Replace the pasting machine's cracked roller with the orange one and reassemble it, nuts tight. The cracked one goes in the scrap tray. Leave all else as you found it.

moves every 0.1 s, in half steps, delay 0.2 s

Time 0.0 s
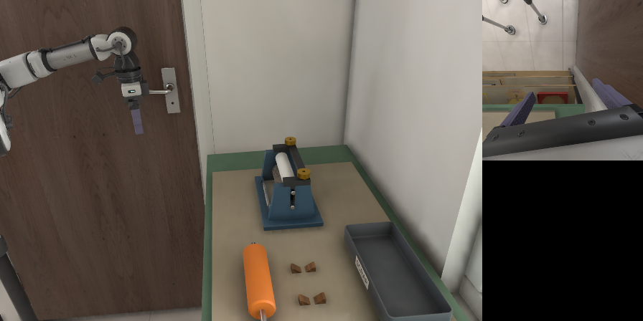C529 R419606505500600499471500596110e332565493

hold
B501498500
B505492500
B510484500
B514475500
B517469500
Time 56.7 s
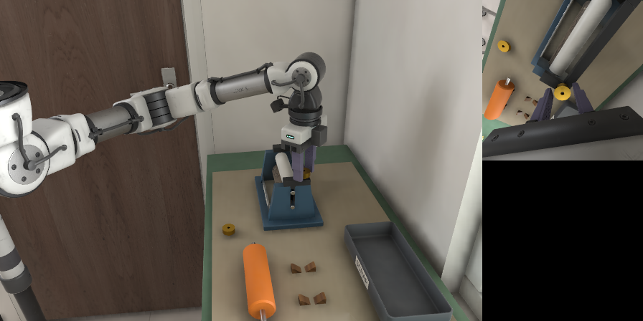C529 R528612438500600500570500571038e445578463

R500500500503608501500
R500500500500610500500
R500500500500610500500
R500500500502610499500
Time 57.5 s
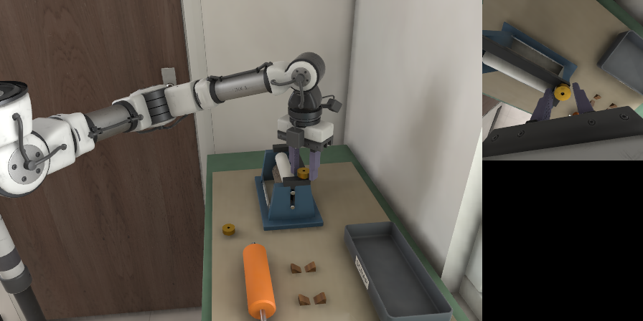C529 R528612438500600500567500426038e444576463

R500500500500586500500
R500500500500562500480
R500500500500534500500
hold
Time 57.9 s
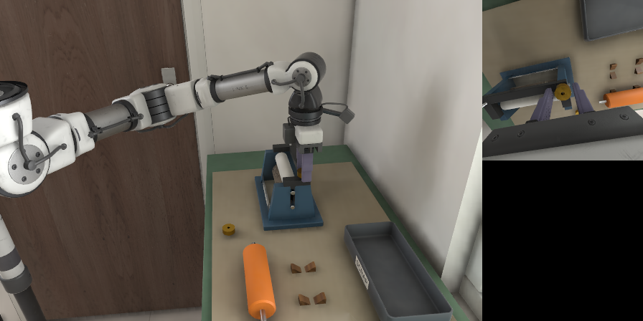C529 R528612438500600500503500400038e444576463

hold
hold
hold
hold
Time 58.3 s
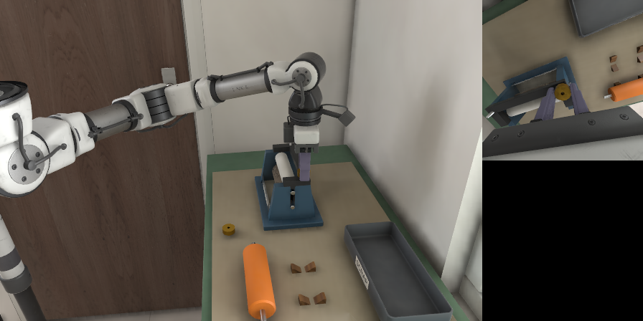C529 R528612438500600500493500400029e444576463

hold
R500500500500486500500e497484503
R500500500500466500500e494464507
R500500500500434500500e490454506
R500500500499406498500e495468504
R500500500499394498500
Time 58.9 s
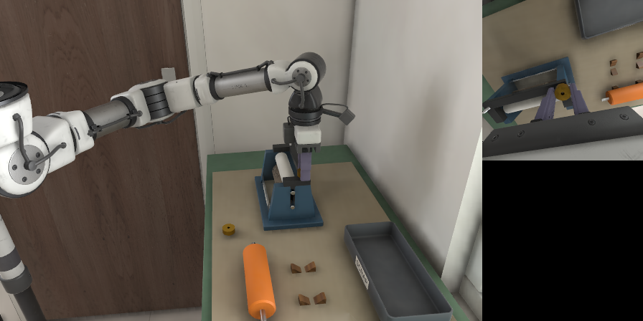C529 R528612438500600500505500400028e444572464

R500500500497392499500
R500500500497390499500e498504501
R500500500497390499500
R500500500497390499500e500504500
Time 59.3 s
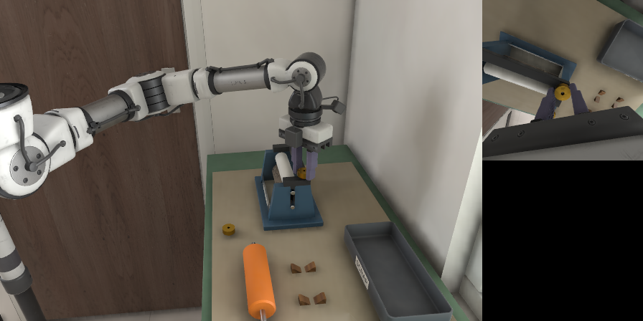C529 R528612438500600500572500430028e443569465

R500500500499390498500
R500500500499392498500e496504502
R500500500498392496500
R502500499498390496500e496506502
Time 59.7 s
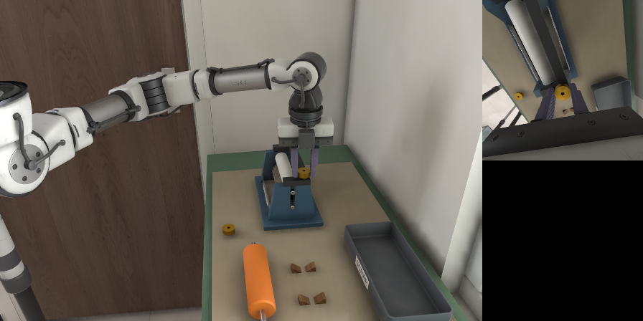C529 R528612438499600500600501505028e443570464

R502500499499390498500
R502500499499390498500e500502500
R502500499499390498500
R502500499499390498500
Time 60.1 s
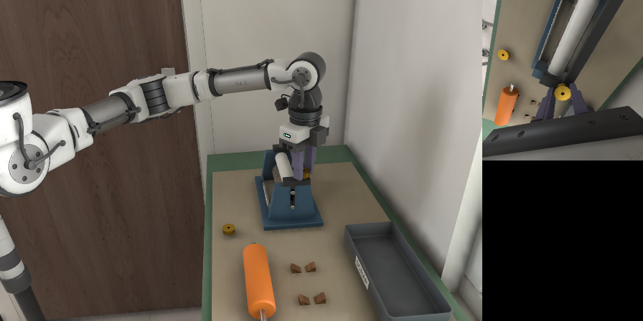C529 R527612438499600500565501576028e443571464

R503500501499392498500e493470505
R503500501499392498500
R501500502499390498500e495484504
R503500501499390498500
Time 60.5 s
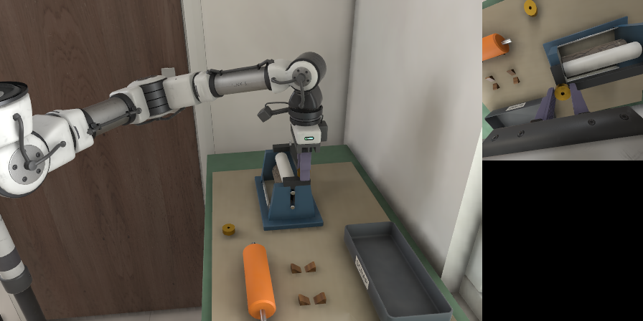C529 R527612438499600500489500599028e443569464

R503500501499390498500
R503500501498390496500e497502503
R501500502498390496500
R501500502498390496500
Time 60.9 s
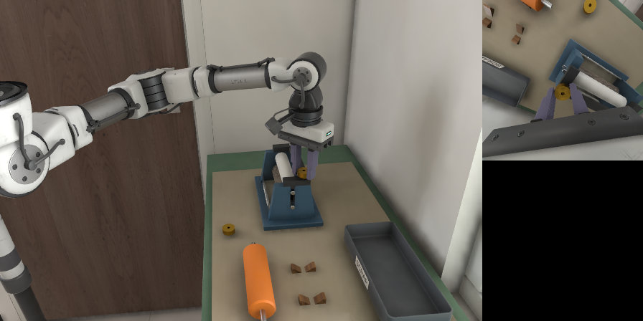C529 R527612438499600500420499560028e443568464

R501500502499394498500e496504502
R501500502499414498500
R501500502499438498510
R501500502501468497500
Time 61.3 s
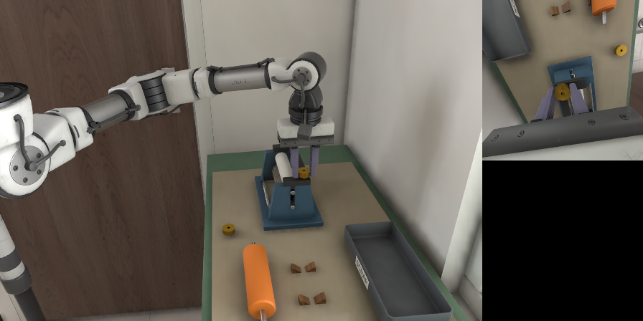C529 R528612438499600500401499483028e443568464

R501500502501492497500
R501500502499514498500
R500500500500534500500e494496502
R500500500502564499500
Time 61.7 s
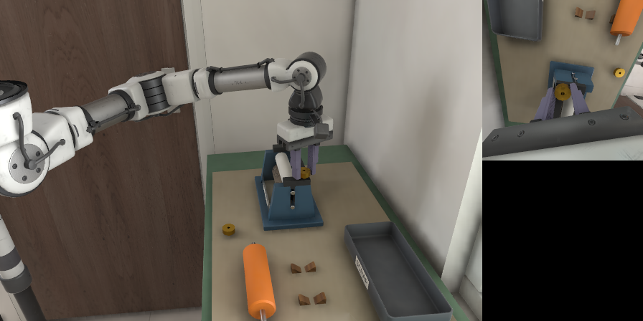C529 R528612438500600500410500456037e443569465

R500500500502592499500e499490503
R500500500500606500500
R500498500501610502500
R499498498503610501500e502496499
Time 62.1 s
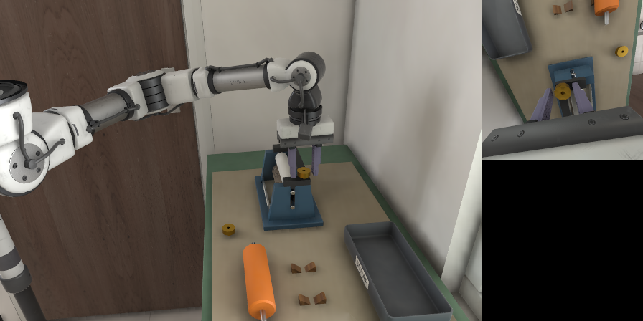C529 R528612438500600500400500500038e443568465

R499500498502610499500
R500500500500608500500e499494503
R501502502501608502500
R500500500503610501500
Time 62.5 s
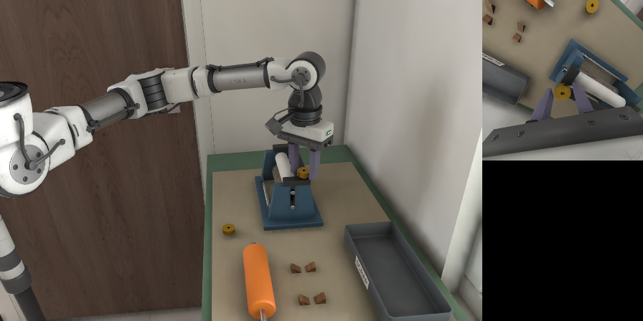C529 R527612438500600500432500573038e443568465

R500500500502610499500e501496502
R500500500500608500500
R500500500501608502500
R502500499503610501500e502498499
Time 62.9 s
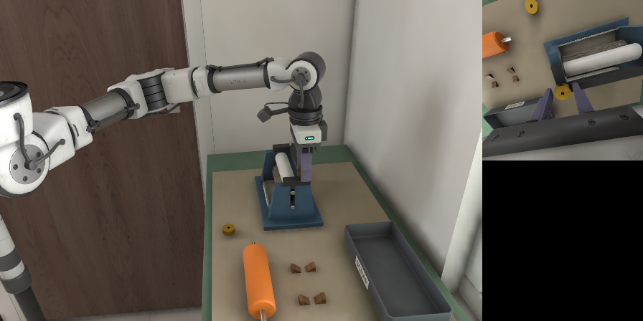C529 R528612438500600500507500600038e443567465

R500500500502610499500
R498500501500608500500e499496503
R500500500501608502500
R500500500502610499500e501498502
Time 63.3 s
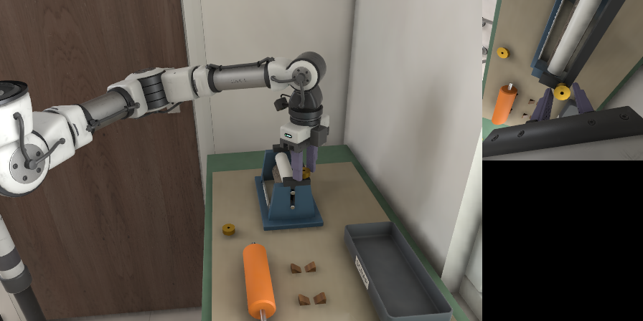C529 R528612438500600500577500564038e443567465

R500500500502610499500
R500500500500608500500e501498502
R500500500501608502500
R500500500503610501500e500498500
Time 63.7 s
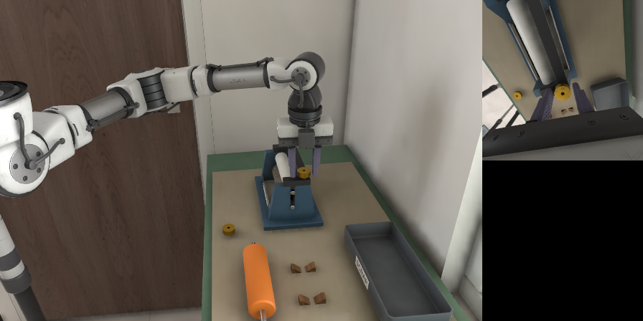C529 R528612438500600500599500487038e442567465

R500500500502610499500
R500500500500610500500e501496502
R500500500501606502500
R500500500502586499500
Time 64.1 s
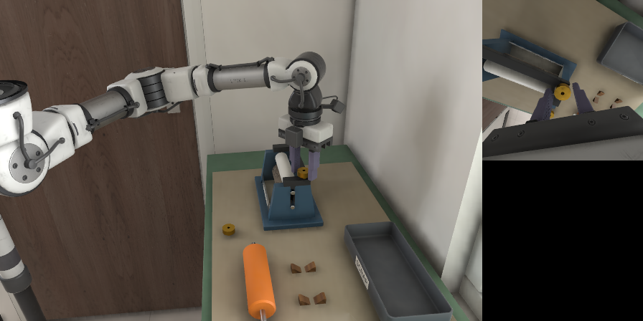C529 R528612438500600500559500419038e443567465

R500500500500560500480
R500500500500532500500e501496502
R500500500500512500500
hold
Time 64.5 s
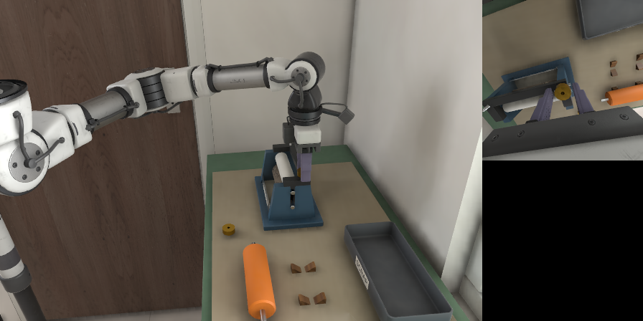C529 R528612438500600500499500400038e442567465

hold
hold
hold
R500500500500486500500
R500500500500466500500
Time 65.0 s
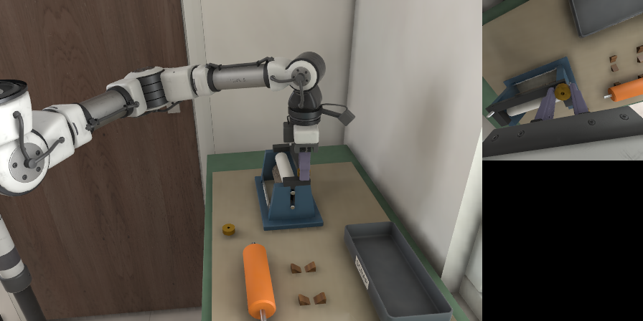C529 R528612438500600500493500400028e442566465

R500500500500434500500e500498500
R500500500500406500500
R500500500497394499500e501500502
R500500500497392499500
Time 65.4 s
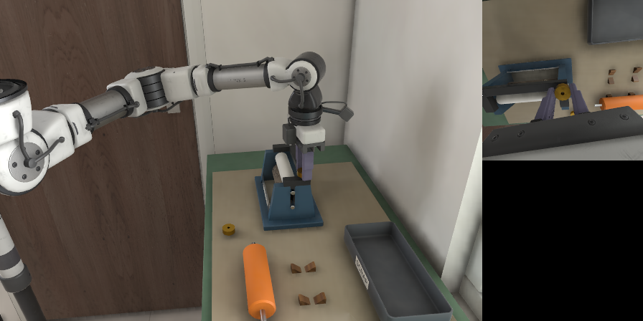C529 R528612438500600500529500404028e443566465

R500500500497390499500e501500502
R500500500497390499500
R500500500499390498500e499502503
R500500500499390498500
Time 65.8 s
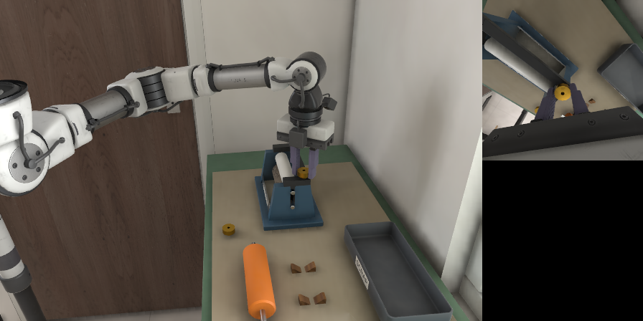C529 R528612438499600500589501455028e443566465

R500500500499392498500e499500503
R500500500498392496500
R502500499498390496500e497500503
R502498499499390498500
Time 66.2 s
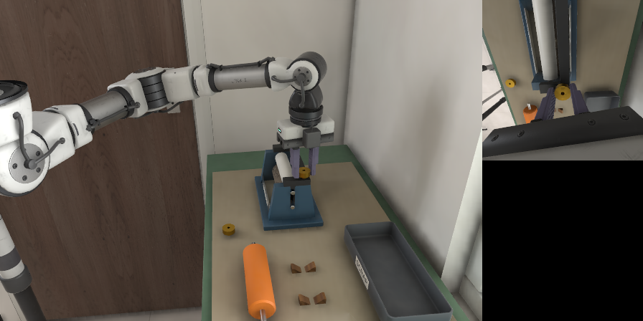C529 R528612438499600500594501534028e443567465

R502498499499390498500e499500503
R502498499499390498500
R502498499499390498500e499500503
R502498499499392498500
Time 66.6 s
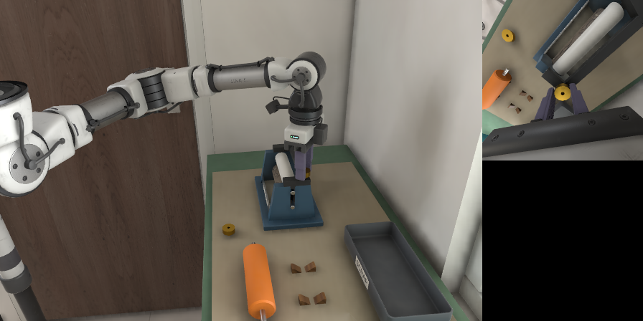C529 R527612438499600500539500592028e443567465

R502498499499392498500e499498503
R503498501499390498500
R503498501499390498500e499498503
R503498501498390496500
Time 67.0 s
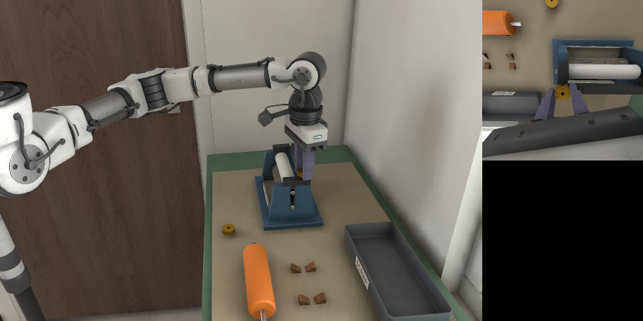C529 R527612438499600500460500591028e443567465

R503498501498390496500
R501498502499390498500e494504502
R501498502499390498500
R501498502498394496500e497496503
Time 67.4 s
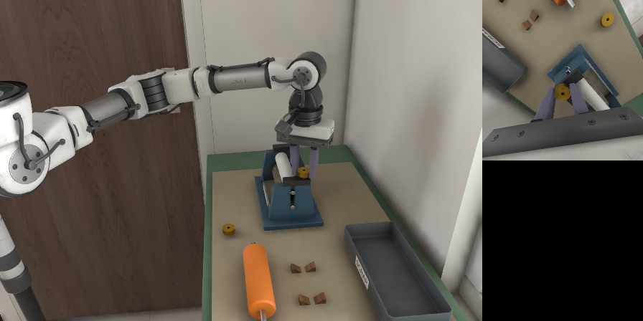C529 R528612438499600500406499533028e443568464

R501498502498414496500
R501498502501438497510
R501498502501468497500
R501498502501492497500
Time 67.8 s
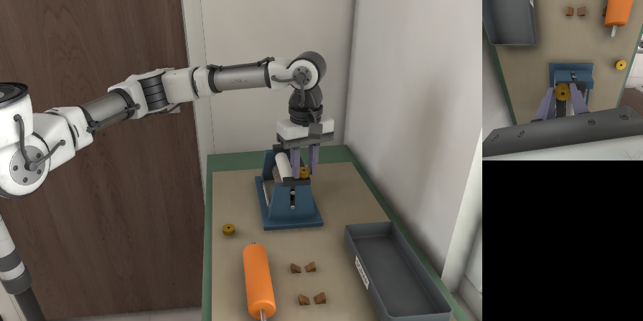C529 R528612438499600499407499464028e443568465

R501498502501514497500
R500500500500534500500
R499502498500566500500e498498501
R499502498502594499500
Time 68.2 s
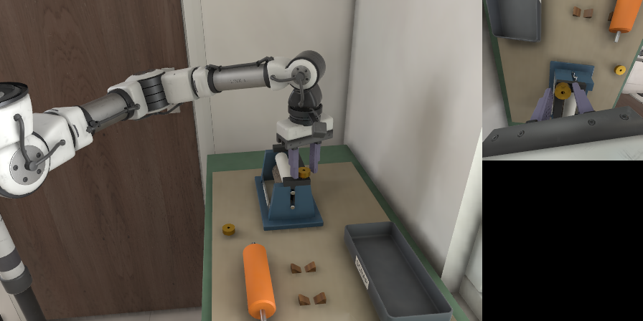C529 R528612438500600500407500463038e443568465

R500500500502606499500e501494502
R500500500501608502500
R501500502503608501500
R500500500502610499500e501494502
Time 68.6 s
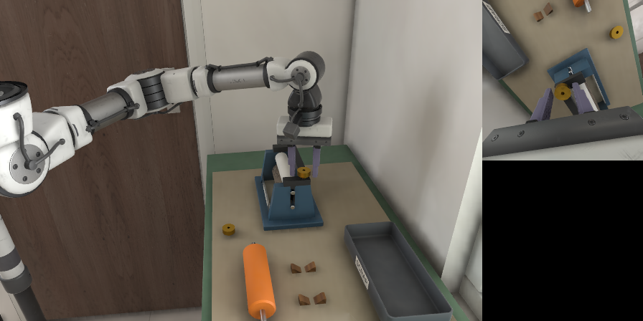C529 R528612438500600500405500530038e443567465

R500500500500610500500
R500500500501608502500
R500500500503608501500e503498501
R500500500502610499500
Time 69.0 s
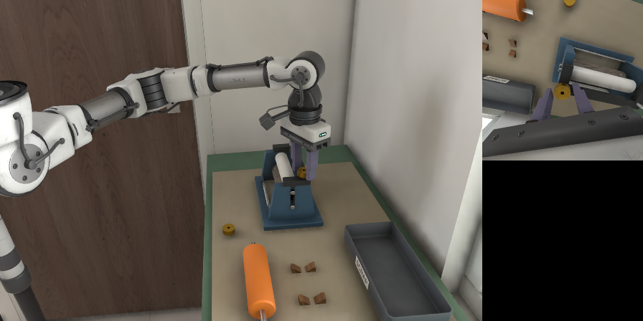C529 R528612438500600499457501590038e442567465

R500498500500610500500e499498503
R500500500501608502500
R500500500503608501500e501496502
R500500500502610499500
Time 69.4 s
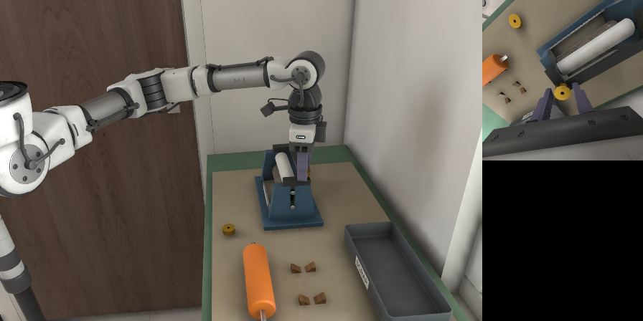C529 R528612438500600499536501593038e443567465

R500500500502610499500e501496502
R500500500501610502500
R500500500501608502500e501498502
R500500500500608500500
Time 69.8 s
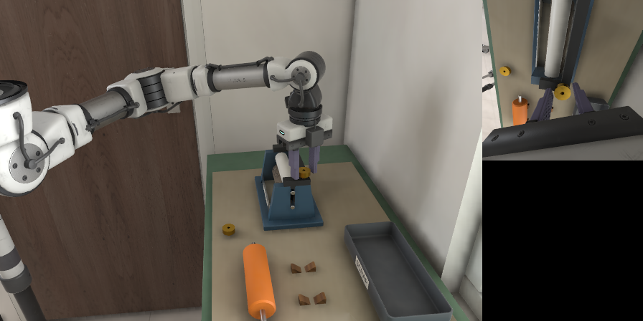C529 R528612438500600500593500537038e443567465

R500500500502610499500e499496503
R500500500502610499500
R500500500502608499500e501498502
R500500500501608502500
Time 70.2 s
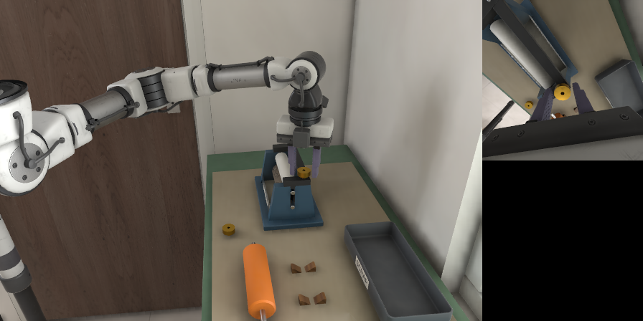C529 R528612438500600500591500458038e443566465

R500500500501610502500e500498500
R500500500500606500500
R500500500502586499500
R500500500502562499480
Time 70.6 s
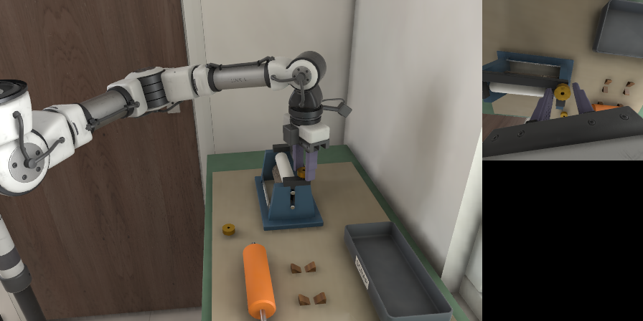C529 R528612438500600500532500405038e443566465

R500500500500534500500
hold
Re501492502
hold
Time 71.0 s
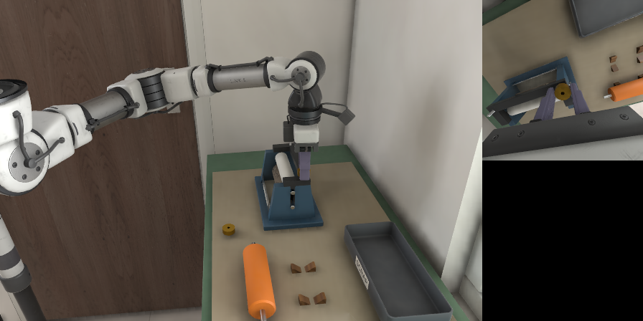C529 R528612438500600500493500400029e443567465

hold
hold
hold
R500500500500486500500
R500500500500466500500
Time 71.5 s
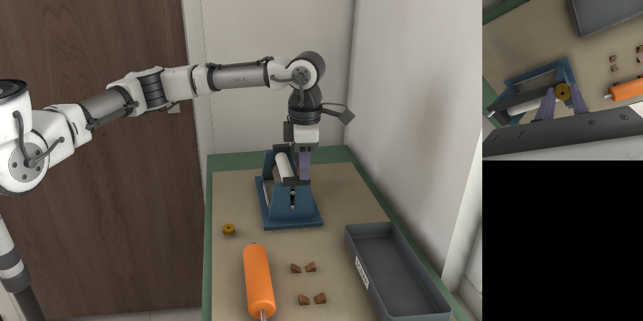C529 R528612438500600500493500400028e442566465

R500500500500434500500
R500500500498406501500
R500500500497394499500e501496502
R500500500497392499500
